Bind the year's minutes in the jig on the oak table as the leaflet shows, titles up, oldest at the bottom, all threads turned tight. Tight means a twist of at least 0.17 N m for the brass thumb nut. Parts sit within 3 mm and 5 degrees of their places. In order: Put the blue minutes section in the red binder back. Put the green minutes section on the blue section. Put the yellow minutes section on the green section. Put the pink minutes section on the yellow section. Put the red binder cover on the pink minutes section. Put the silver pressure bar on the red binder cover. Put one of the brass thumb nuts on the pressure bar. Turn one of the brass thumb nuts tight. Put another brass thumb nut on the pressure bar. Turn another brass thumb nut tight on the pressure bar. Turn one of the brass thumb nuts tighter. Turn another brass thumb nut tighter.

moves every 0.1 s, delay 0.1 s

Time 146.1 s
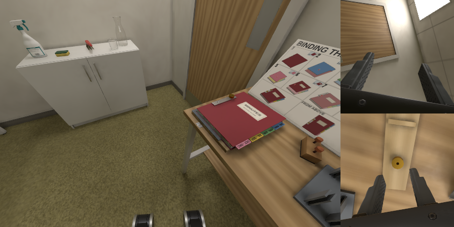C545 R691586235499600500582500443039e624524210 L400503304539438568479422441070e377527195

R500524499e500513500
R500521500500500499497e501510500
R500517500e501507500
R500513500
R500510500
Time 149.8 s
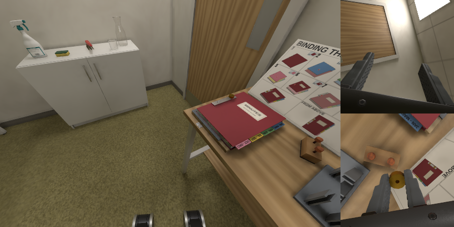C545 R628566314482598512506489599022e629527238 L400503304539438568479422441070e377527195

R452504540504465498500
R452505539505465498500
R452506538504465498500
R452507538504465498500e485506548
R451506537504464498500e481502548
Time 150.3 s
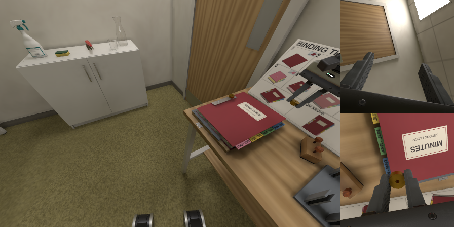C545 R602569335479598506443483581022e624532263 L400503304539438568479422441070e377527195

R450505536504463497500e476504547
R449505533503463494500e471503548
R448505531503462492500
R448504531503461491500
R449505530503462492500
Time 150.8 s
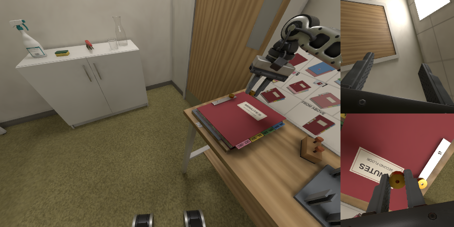C545 R575571353489599499403489523022e607532288 L400503304539438568479422441070e377527195

R456506526503463492500
R464508522503466493500
R472513516502478495500
R480517511501490498500
R490518506
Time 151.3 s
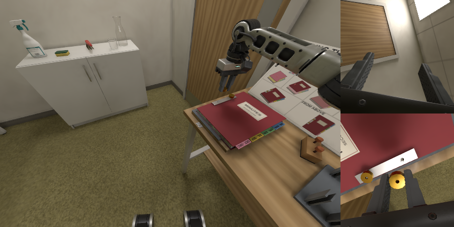C545 R557577364500600499403500475022e590532301 L400503304539438568479422441070e377527195

R497516502
R500512500501500500500
R500509500
hold
hold
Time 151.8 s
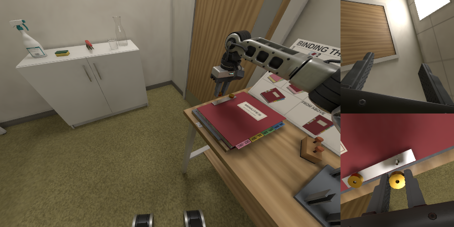C545 R556583364500600500403500475022e590535301 L400503304539438568479422441070e377527195

hold
R501501493500496500500
R501503487500493500500
R501505489500494500500
R501506494
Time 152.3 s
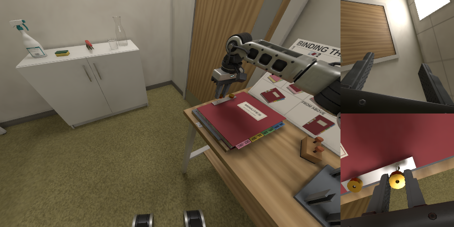C545 R556584361500600501405500468022e593536299 L400503304539438568479422441070e377527196

R500506498
R500505500
R500504500
R500504500
hold
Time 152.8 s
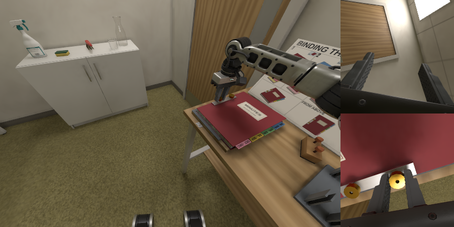C545 R556587360500600500405500467022e593537298 L400503304539438568479422441070e377527195

hold
hold
R500501500
R500503500
R501504500
R500503500
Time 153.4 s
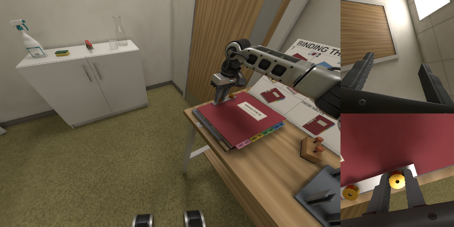C545 R556588360500600500405500467022e593537298 L400503304539438568479422441070e377527195

hold
hold
R500501499500524500500
R500501499500549500500
R500501500500560500500
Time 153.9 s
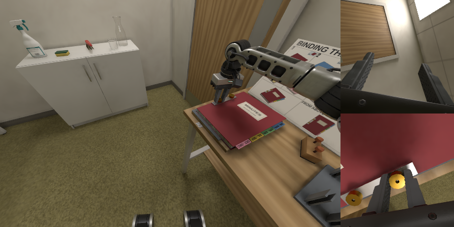C545 R556588360500600500400500501022e593538298 L400503304539438568479422441070e377527195

R500501500500560500500
R500501500500560500500
R501501499500560500500
R501501499500560500500
R501501499500560500500
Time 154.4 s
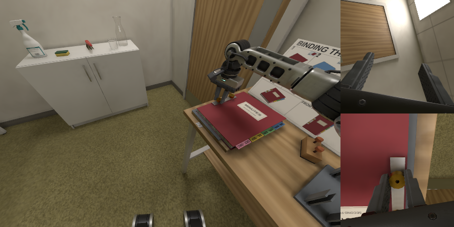C545 R556588360500600500456500590022e593539298 L400503304539438568479422441070e377527195

R501501499500561500500
R501501499500561500500
R501501499500560500500
R501501499500560500500
R501501499500560500500
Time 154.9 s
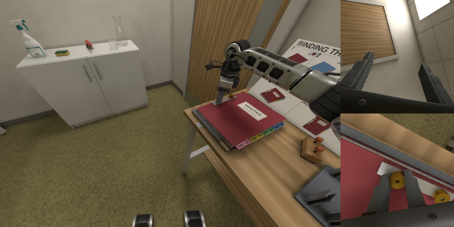C545 R556588360500600500561500579022e593541298 L400503304539438568479422441070e377527195

R501501498500560500500
R501501498499561500500
R501501498499561500500
R500501498499560500500
R500501498499560500500
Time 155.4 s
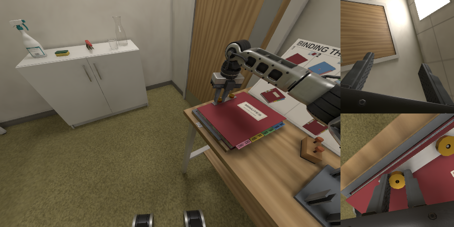C545 R556588360500600501598500481022e592543298 L400503304539438568479422441070e377527195

R500501498499560500500
R500501498499560500500
R500501498499560500500
R500501498500560500500
R500501499500560500500
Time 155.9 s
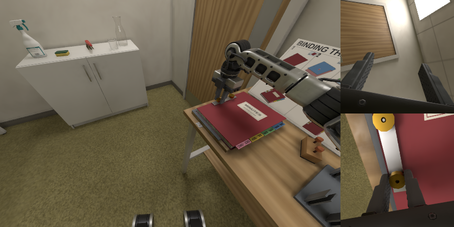C545 R556588360500600501527501404022e592545298 L400503304539438568479422441070e377527195

R500501499499560500500
R500501499500560500500
R500500499500556500500
R500500499500536500500
R500501499500514500511
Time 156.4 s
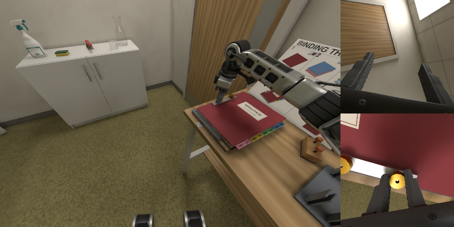C545 R556588360500600500436500423022e591547298 L400503304539438568479422441070e377527195

hold
R500500500500496500500
R500499501500475500500
R499499501500453501500
R500499500500442501500
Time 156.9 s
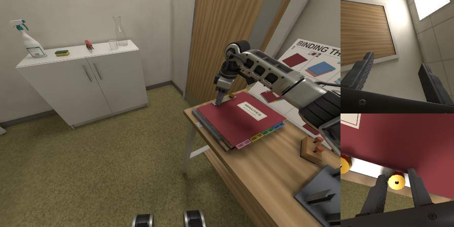C545 R556588360500600500464500407033e591546298 L400503304539438568479422441070e377527195

R500500500500440500500
R500500500500440500500
R500500500500440500500
R501500500500440500500
R500500500500440500500
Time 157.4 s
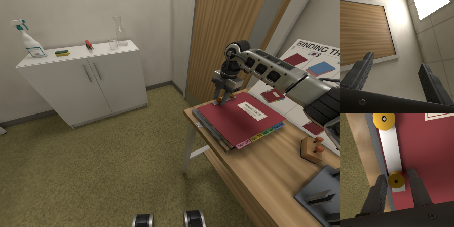C545 R556589360500600500567500426033e592544298 L400503304539438568479422441070e377527195

R500500500500440500500
R500500500500440500500
R500500500500440500500
R499500500500439500500
R500500500500439501500
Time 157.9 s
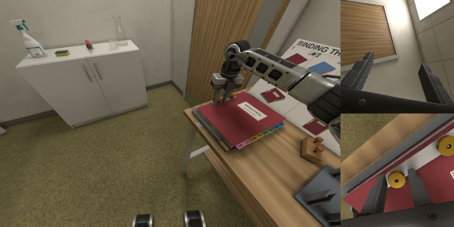C545 R556589360500600500596500527033e593542298 L400503304539438568479422441070e377527195

R500500500499440500500
R500500500500440500500
R499500500500440500500
R501500500500440500500
R500500501500440500500
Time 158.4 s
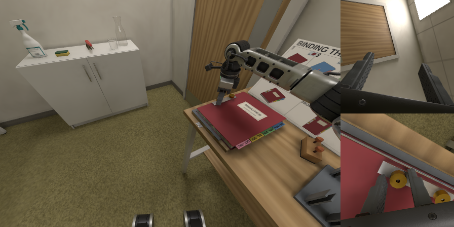C545 R556589360500600500519500598033e593540298 L400503304539438568479422441070e377527195

R500500500499440500500
R500500500499440500500
R500500500500440501500
R500500500500440501500
R500500500500440500500
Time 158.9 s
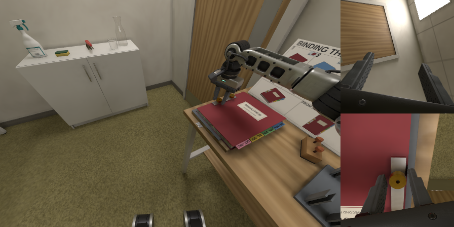C545 R556589360500600500420500561033e593539298 L400503304539438568479422441070e377527195

R500500500500440500500
R500500500500440500500
R501500500500444500500
R500500500500464500500
R500500500500486500467
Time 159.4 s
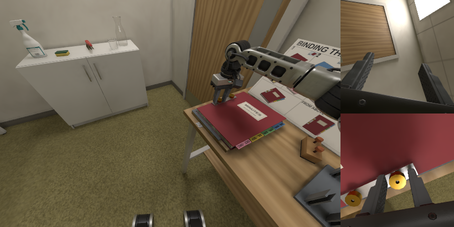C545 R556589360500600500405500469033e594538298 L400503304539438568479422441070e377527195

hold
hold
hold
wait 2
R500500500500525500500
R500500500500550500500
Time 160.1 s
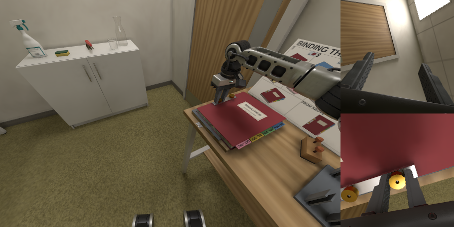C545 R556589360500600500402500480024e594538298 L400503304539438568479422441070e377527195

R500500500500560500500
R500500500500560500500
R500500500500560500500
R501500500500560500500
R501500500500560500500
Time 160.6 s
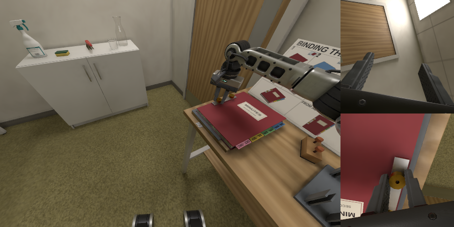C545 R556589360500600500438500578024e593539298 L400503304539438568479422441070e377527195

R501500500500560500500
R501500499500560500500
R501500499500561500500
R501500499500561500500
R501500499499560499500
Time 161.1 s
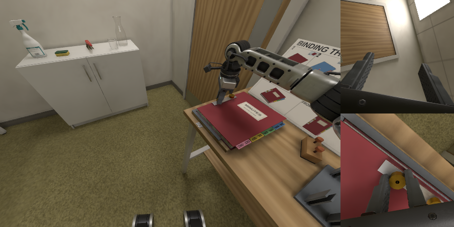C545 R556589360500600501543500591024e593540298 L400503304539438568479422441070e377527195

R501500499499560499500
R501500499500560500500
R500500499500560500500
R500500499500560500500
R500500499500560500500
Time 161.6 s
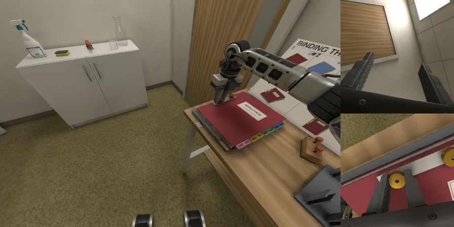C545 R556589360500600500600500503022e593542298 L400503304539438568479422441070e377527195

R500500499500560499500
R500500500500561499500
R500500500500561500500
R501500499500560500500
R501500499500560500500
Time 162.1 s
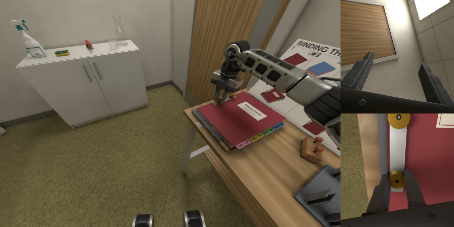C545 R556589360500600500547500412022e592544298 L400503304539438568479422441070e377527195

R501500499500560500500
R501500499500560500500
R501500499500560500500
R501500499500557500500
R501499499500536500500
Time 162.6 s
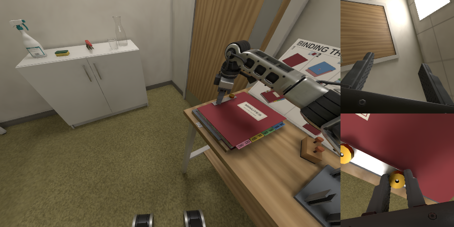C545 R556589360500600500444500417022e591547298 L400503304539438568479422441070e377527195

R500499499500513500511
hold
R500500500500500500500
hold
R500500500500496500500
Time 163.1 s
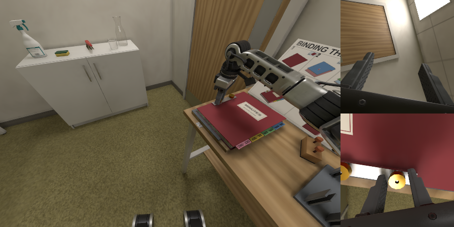C545 R556589360500600500434500425033e591547298 L400503304539438568479422441070e377527195

R500500500500475500500
R500500500500453500500
R500500500500442500500
R500499500500440500500
R500500500500440500500
